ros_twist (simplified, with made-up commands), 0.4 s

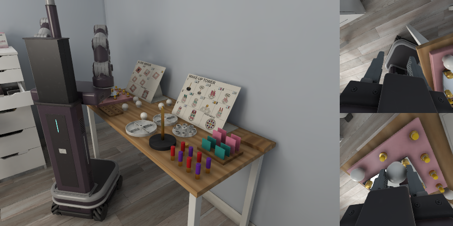R 467 -31 138, 0 1 -100, 37 -93 -1, 43. L 353 265 113, 0 -1 -100, 25 -97 1, 52. Base. Camera -1211 -813 600, 91 14 -40, 15 -99 1

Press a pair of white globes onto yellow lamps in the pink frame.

right_twist: {linear: {x: 0.033, y: -0.187, z: -0.006}, angular: {x: -0.01, y: -0.02, z: -0.44}}
right_gripper: {position: 0.034}
left_twist: {linear: {x: 0.000, y: -0.001, z: 0.000}, angular: {x: 0.00, y: 0.00, z: 0.00}}
left_gripper: {position: 0.052}
cmd_vel: {linear: {x: 0.000, y: 0.000}, angular: {z: 0.000}}
